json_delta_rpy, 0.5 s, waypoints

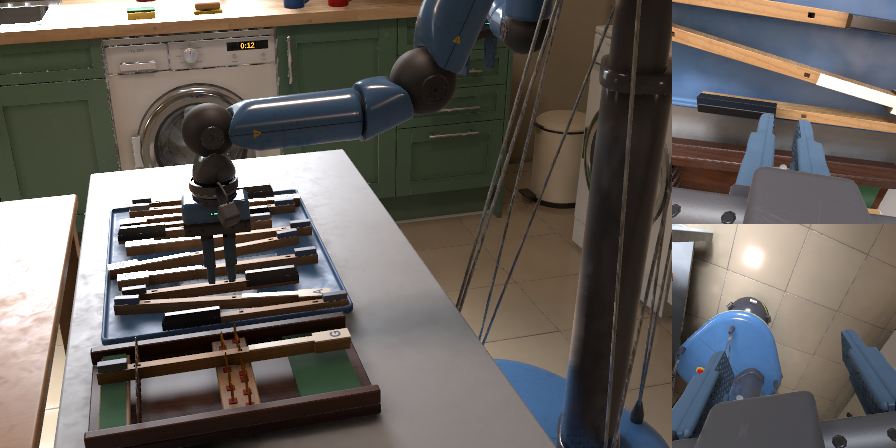R 221 -519 175, 0 0 -100, -48 -88 0, 94. L 460 466 89, 0 0 -100, -89 -46 -1, 19. Base. Camera -27 1421 658, 28 -86 -42, -96 -29 -2

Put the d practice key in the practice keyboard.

{"left": {"position": {"x": 12.0, "y": -43.1, "z": -10.3}, "rotation": {"roll": 0.1, "pitch": 0.2, "yaw": -29.9}}}
